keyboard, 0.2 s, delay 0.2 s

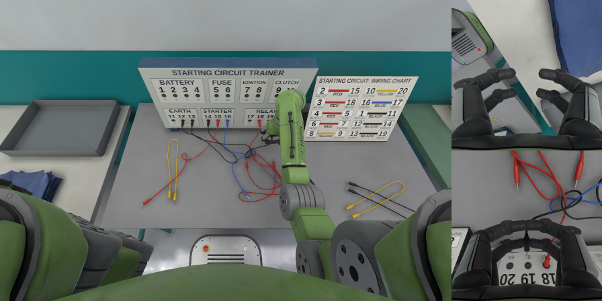R 205 685 450, -1 100 9, -100 -1 0, 0, tips 18 -5 128, 18 4 128, -18 10 131, -18 -11 131. L -642 618 154, 4 100 7, -89 0 45, 33, tips 19 25 131, 18 -24 131, -18 -24 131, -18 24 131. Base. Head 0 60. Camera 1594, 0 87 50, 100 0 0

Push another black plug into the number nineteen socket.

R> d1 w6 L> x1
